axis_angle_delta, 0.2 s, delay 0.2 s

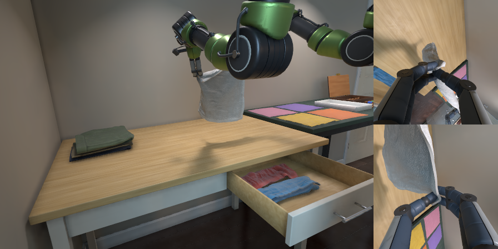R 630 -110 1188, 80 14 -58, 59 0 81, 0, tips 0 -5 142, 12 7 144, -12 7 144. L 632 134 1161, 41 -34 -84, 73 -43 53, 0, tips 0 2 141, 12 -5 145, -12 -1 143. Base. Camera -201 533 1184, 90 -36 -26, -38 -92 -5

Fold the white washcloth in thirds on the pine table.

right position: 0.0 -0.1 0.9; rotation: -0.17 -0.99 0.01 0.7; thumb: 0.0 1.8 -1.0; index: 0.0 -1.5 -0.7; middle: 0.0 -1.6 -0.8
left position: -0.1 -1.2 -2.6; rotation: -0.69 0.12 -0.71 2.8; thumb: 0.0 -1.5 -0.9; index: 0.0 1.6 -0.8; middle: 0.0 1.2 -0.7
base: 0.0 0.0 0.0
